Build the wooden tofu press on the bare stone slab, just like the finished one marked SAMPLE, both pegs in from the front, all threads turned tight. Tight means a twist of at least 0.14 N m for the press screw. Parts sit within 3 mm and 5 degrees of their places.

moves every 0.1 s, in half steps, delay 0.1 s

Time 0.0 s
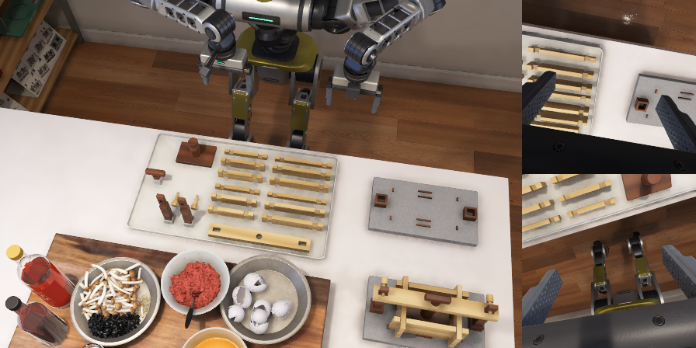C560 R470790489500600500403500525110e417747537 L553797474500600500597500475110e601752527

hold
R500494500 L500494500
R500480500e500482500 L500480500e500482500
R500464500e500464500 L500462500e500464500
R500452500e500454500 L500452500e500454500
R500450500e502454501 L500450500e497454501
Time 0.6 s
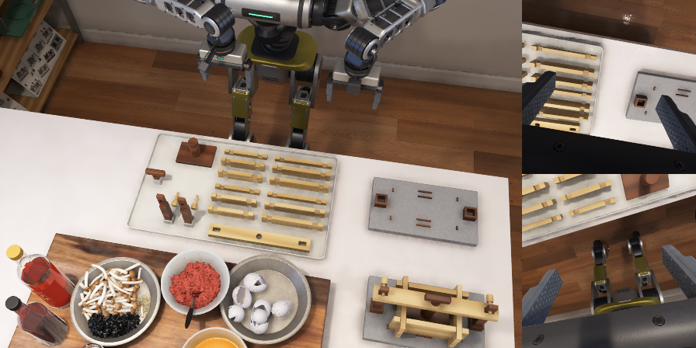C560 R470784489500600500403500525110e418743537 L553791474500600500597500475110e601748527

R500452500e502456501 L500454500e497456501
R500464500e498460499 L500464500e502460501
R500482500e496472498 L500482500e503474499
hold
hold
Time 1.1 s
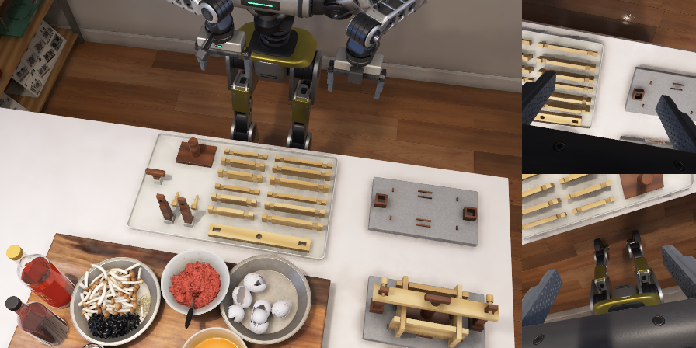C560 R470775489500600500403500525110e417732537 L553782474500600500597500475110e601738527

hold
hold
hold
L500500500
L502506496498500499500
L501512492496502500500
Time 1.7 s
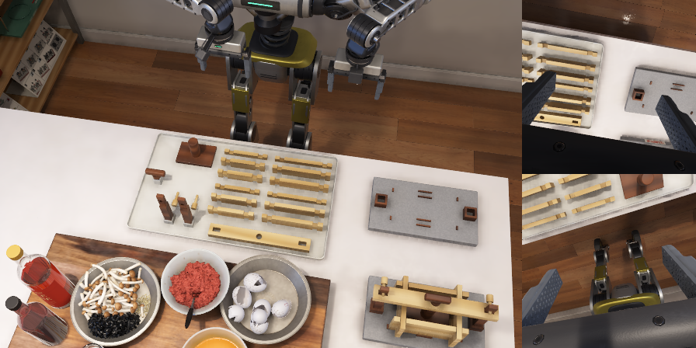C560 R470775489500600500403500525110e417732537 L553782474500600500597500475110e601738527

L504520486492502499500
L505526483490504498500
L505534478488506497500
L506540476484508497500e510508502
L506542472481510498500e511508505
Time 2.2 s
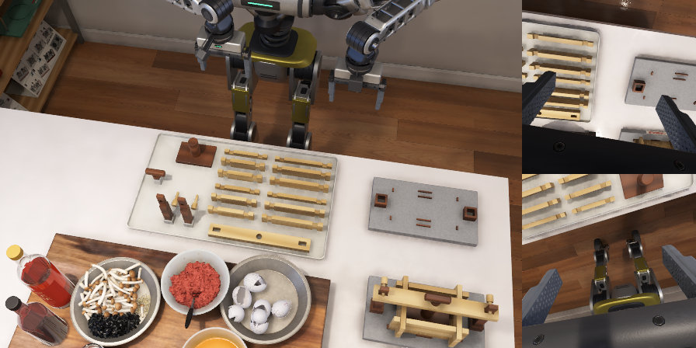C560 R470775489500600500403500525110e417732537 L554789470502600491596496471110e602740527

L505542469478512499500e513514506
L505542463474514500500e517518507
L505536459470518500500e519520511
L504528456464520502500e522522514
L499522456462524503500e525524517
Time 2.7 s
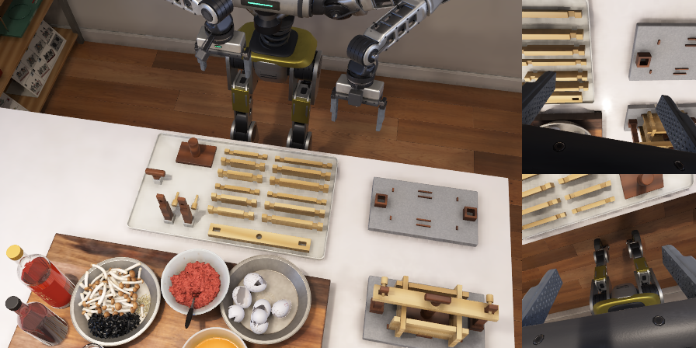C560 R470775489500600500403500525110e417732537 L555800460499595468591487461110e606744528

L490518457459528504500e524524519
L479514463456534505500e524530519
L464506472455540504500e523534517
L455494478452544505500e526536520
L448478484449546508500e527540523
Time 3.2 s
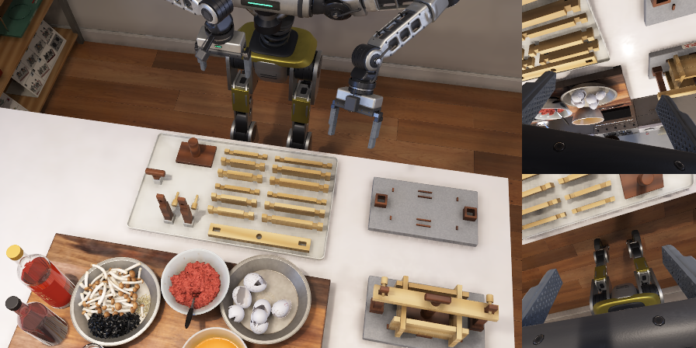C560 R470775489500600500403500525110e417732537 L550803450481575437577472443110e612751533

L444458489443550510500e526544524
L441440496438550508500e526546524
L446426503436548507500e525550524
L455418509437544505500e520550519
L459416515436540501500e513548510
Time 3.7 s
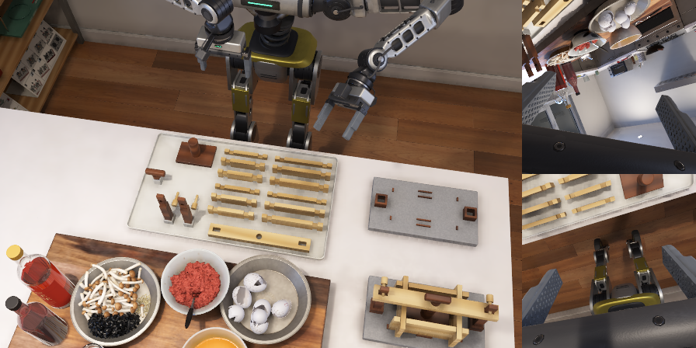C560 R470775489500600500403500525110e417732537 L535789449445533424552442437110e619762539

L456422527437540499500
L452432540436542496500
L448442554436544492500
L443452567437546490500
L440466579438548488500
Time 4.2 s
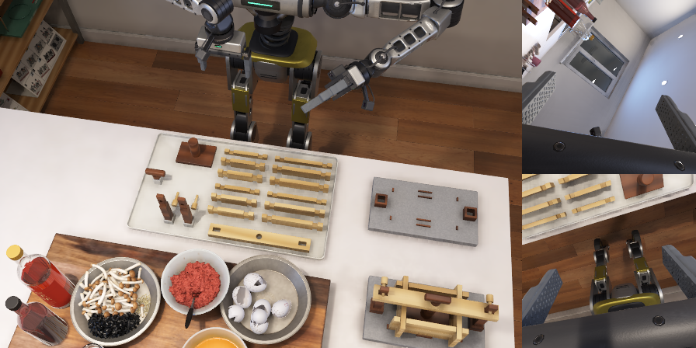C560 R470775489500600500403500525110e417732537 L523771460418496443529411466110e621774540

L439482587437550484500
L443498593437550479500e492540468
L445516596438550478500e489534465
L452530597439552476500e486520461
Re502500501 L460544594440552472500e483508460
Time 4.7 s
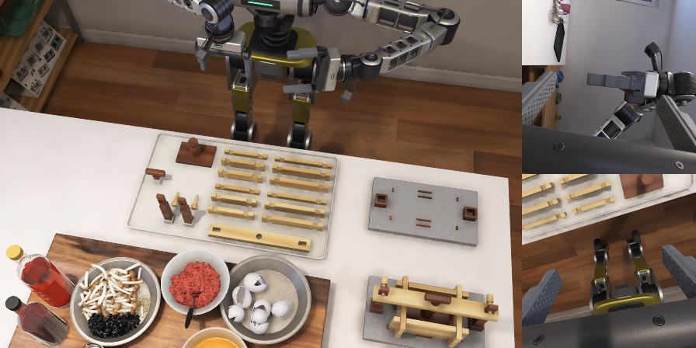C560 R470775489500600500403500525110e417732537 L507770484401492491507401514110e619784533

L470558585442550468500e484502461
L482570577443550467500e481498459
L492576564443548465500e477494457
L503580549447546462500e480488461
L515582535448542460500e478484464
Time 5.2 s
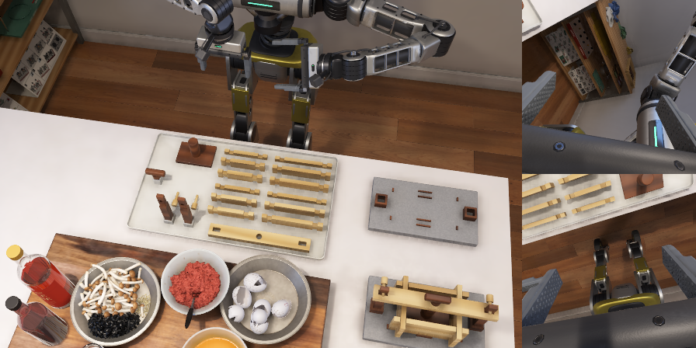C560 R470775489500600500403500525110e418732537 L502787504409528531497422563110e614785522

Re500498500 L524580521450540459500e479478467
L532574507453536458500e478476471
L538566492457534458500e480474472
L544558484459530458500e480470476
L548550475461526459500e480466481
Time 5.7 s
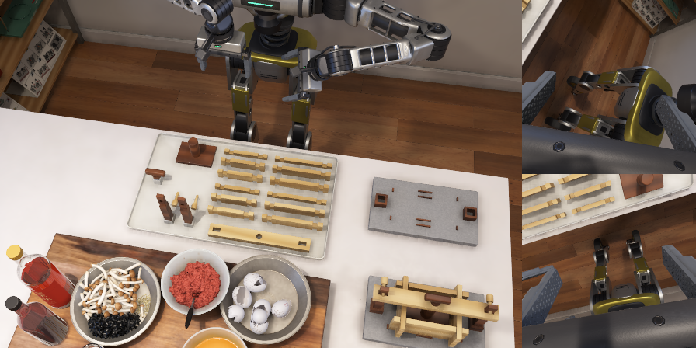C560 R470775489500600500403500525110e418732537 L510807507441572536501456590110e609779514

L548540469463522460500e483468484
L548530464466520462500e483472484
L547520466472518464500e484472487
L546514465475514467500e487476490
L541508465476510470500e490476493
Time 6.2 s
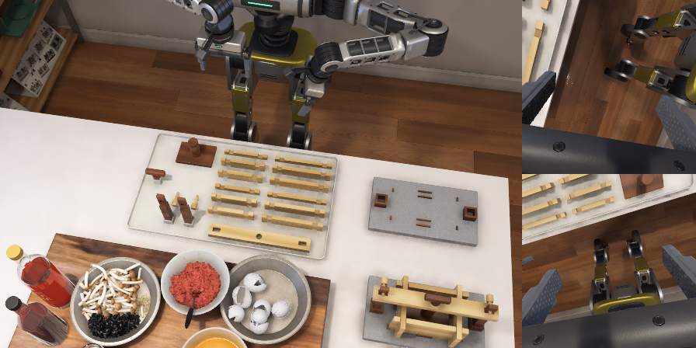C560 R470775489500600500403500525110e418732537 L523815498476595518509484598110e605771510

L537502470479508473500e491476496
L531498474484508478500e493480497
L525498478486506483500e493486497
L520498485490504487500e494490498
L513498490493502491500e496492498
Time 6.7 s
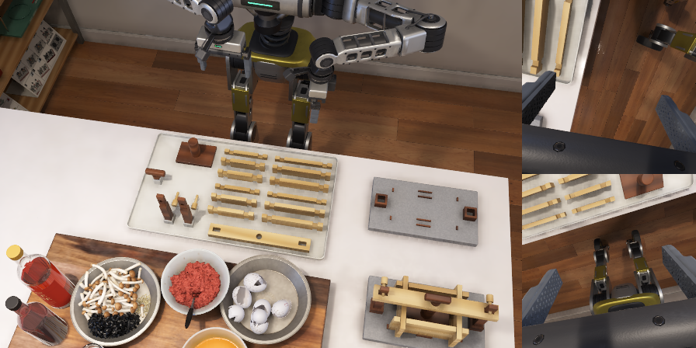C560 R470775489500600500403500525110e418732537 L531816491497600502514498599110e602766509

L507498494
hold
hold
L500500500
B506500498
B520500493
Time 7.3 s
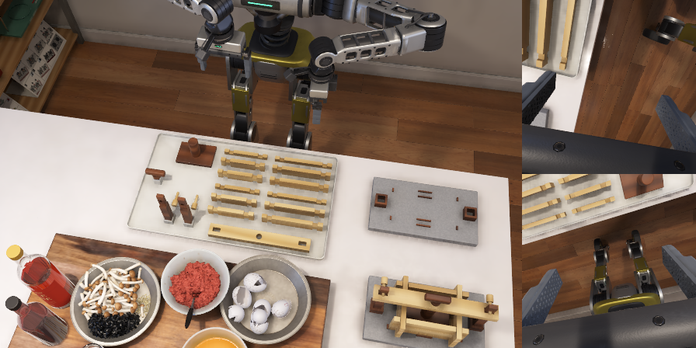C560 R470775489500600500403500525110e418732537 L532815490500600500514500599110e602765509

B535500488
B544499485
B542499486
B530500489
B513500495
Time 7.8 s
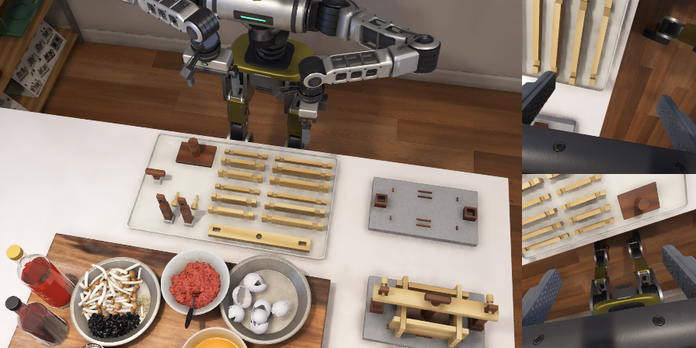C560 R461775473500600500404500529110e411732524 L524816472500600500518500598110e594765488

hold
hold
hold
hold
hold
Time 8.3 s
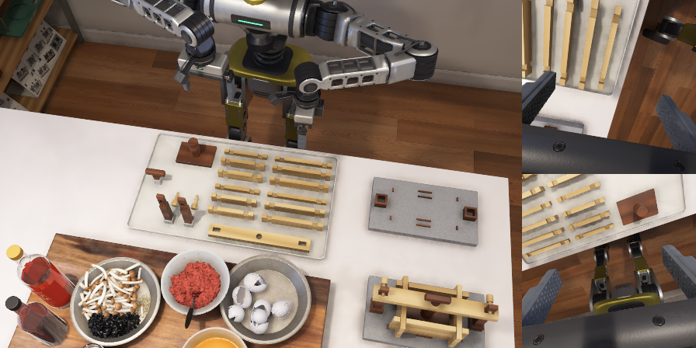C560 R460775471500600500405500530110e410732522 L522815469500600500519500598110e593765484

hold
hold
hold
R481512509500510500460 L500520500500500500460
R460524522500520500460 L500544500500500500460
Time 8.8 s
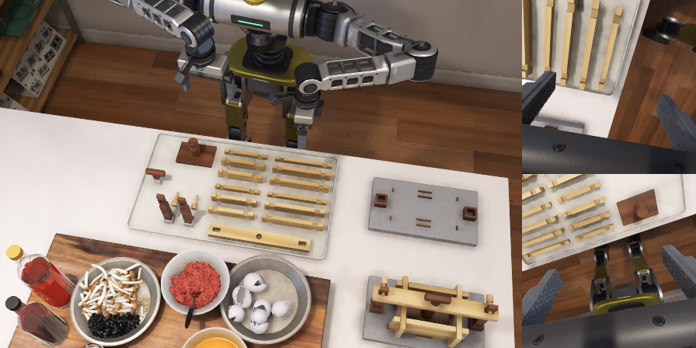C560 R459775471500600500405500530109e410732522 L522816469500600500519500598110e592765484

R442534534500530500460 L498566499500500500460
R433540539500536500462 L498578499500500500460
R429544539500538500500e435508550 L500584500500500500460
R429544539500538500500e440510553 L500580500
R428544541500538500500e442516553 L500562500
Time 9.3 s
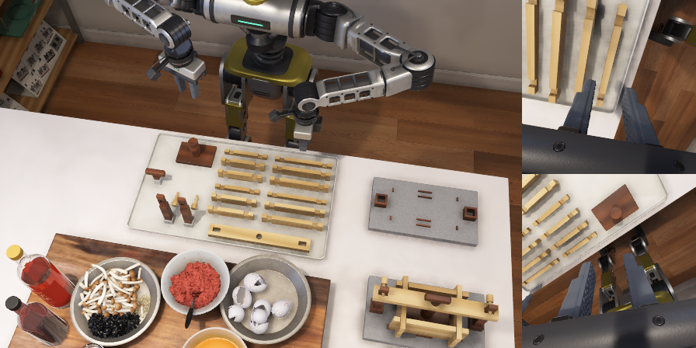C560 R443785480500600500418500557032e395734531 L522835469500600501519499598030e592771483

R428544541502538501500e444522554 L500542500
R428544541502538501500e448524556 L498522499
R428544541500538500500e449528557
R428544541500538500500e451532557
R428544541500538500500e454536561
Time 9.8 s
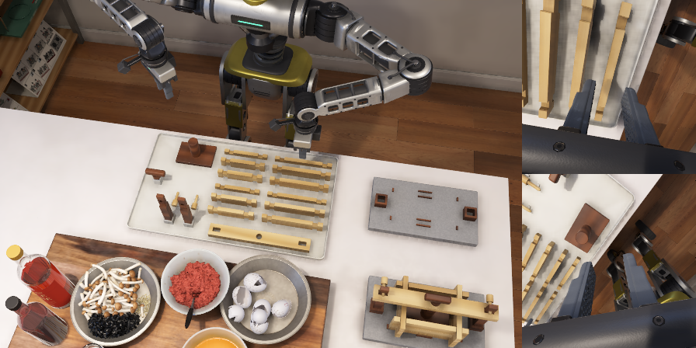C560 R424797491500600499443501582032e380740546 L522843469500600500519500598030e592775482

R431544540502536501500e459540559
R433542539502534501500e461550555
R445534531502530501500e466552544
R459524524499522502500
R477512512499512502500
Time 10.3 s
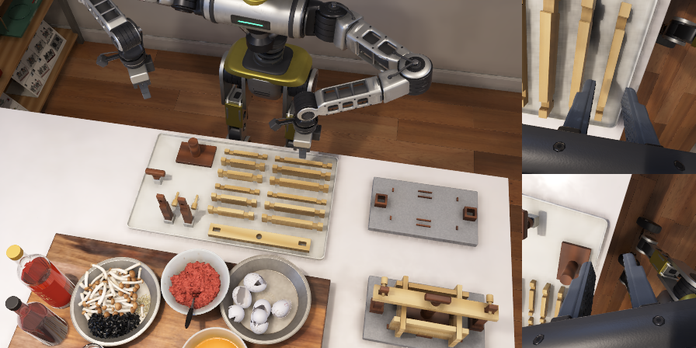C560 R407808501501600500471500596032e369752561 L522843469500600500519500598030e592775482

hold
hold
hold
L501522503
L501544503
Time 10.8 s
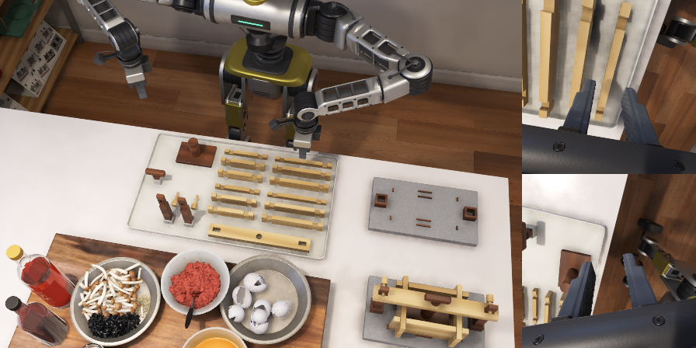C560 R405809502500600500474500596032e368754564 L522843469500600500519500598030e592775482

L504558502
L502558501e492512492
L502550501e492510492
L500540500
L500524500
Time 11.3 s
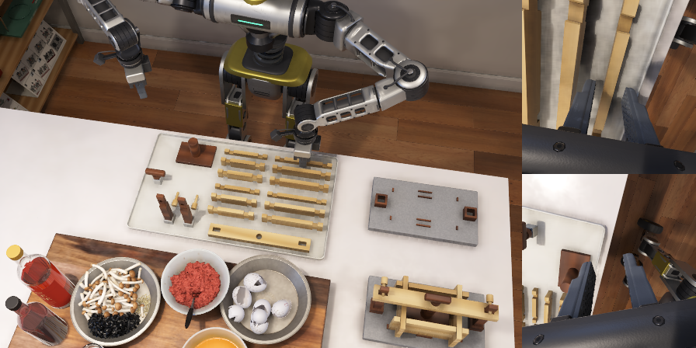C560 R405809502500600500474500596032e368754563 L522857469500600500519500598030e590779480

hold
hold
L500498500498500499470
L500500500
hold
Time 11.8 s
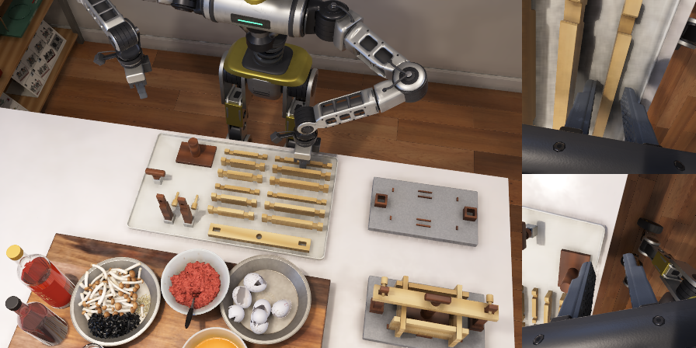C560 R405809502500600500474500596032e368753563 L522859469500600499519500598013e590780480

hold
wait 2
L500470500
L503438497
L525420482
L549424467501500498500
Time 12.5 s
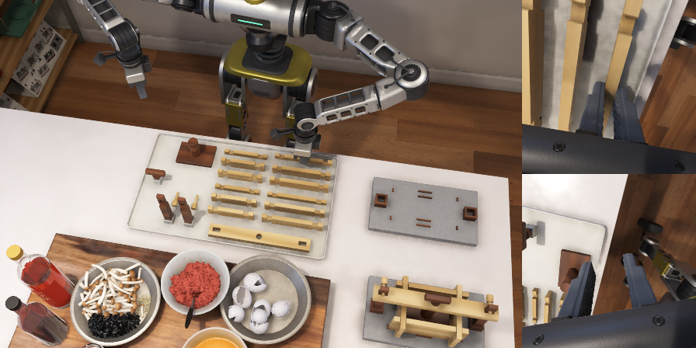C560 R405809502500600500474500596032e368753563 L522853469500600499519501598011e591778481

L573450451
L589480440502500496500
L597496437
L598500435499500497500
L598500435497500497500
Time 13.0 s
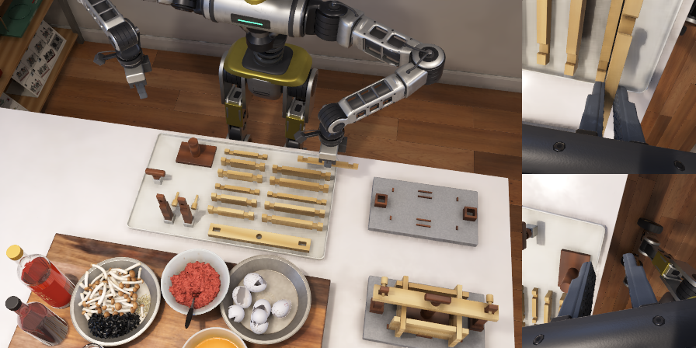C560 R405809502500600500474500596032e368753563 L542841456501600500519499598011e602777493

L598500435498500495500
L598498435
L598498435499500497500
L598500435499500497500
L596500435497500497500
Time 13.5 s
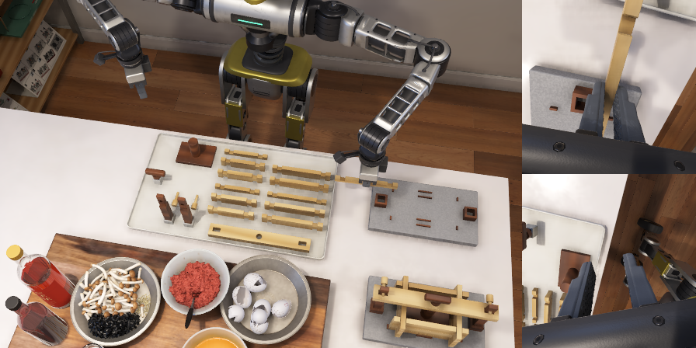C560 R405809502500600500474500596032e368753563 L568841439503600500519500598011e606778498

L596498435498500495500e486494483
L596498435e480488472
L594498434
L590502437497500497500
L572514450
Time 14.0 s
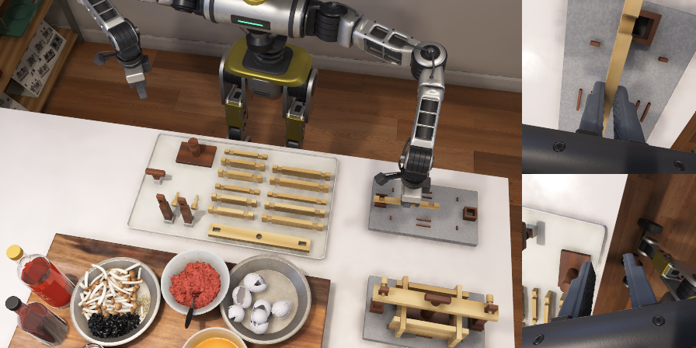C560 R405809502500600500474500596032e368754564 L593841422505600500519499598011e602777493

L547522466
L523516482499500497500
hold
hold
hold
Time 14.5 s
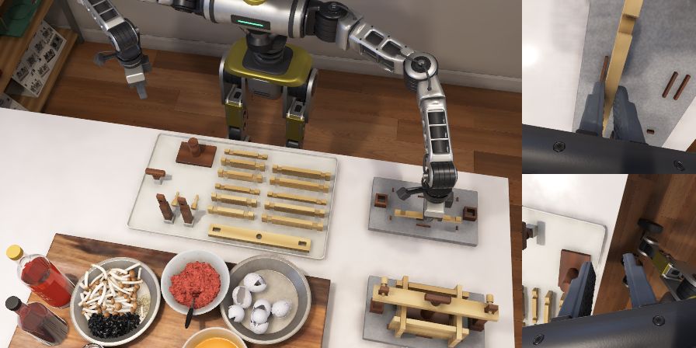C560 R405809502500600500474500596032e368754563 L605844414507600499519500598011e597779486

L498512499
L496524500
L497532501
L500532500
L498526499
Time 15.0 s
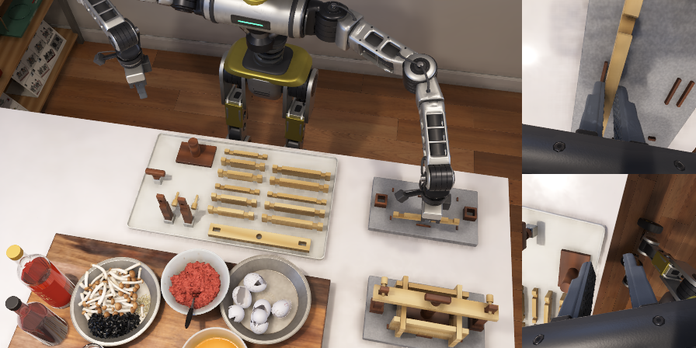C560 R405809502500600500474500596032e368754563 L604848414507600499519500598011e596780486

L496516500
L496510500
L497510501
L499514502
L499516502
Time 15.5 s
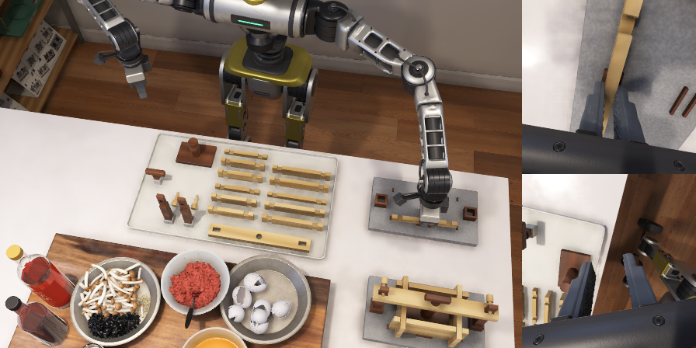C560 R405809502500600500474500596032e368754563 L604852414507600498519501598011e596781485

hold
hold
hold
L498502499500502500517
hold
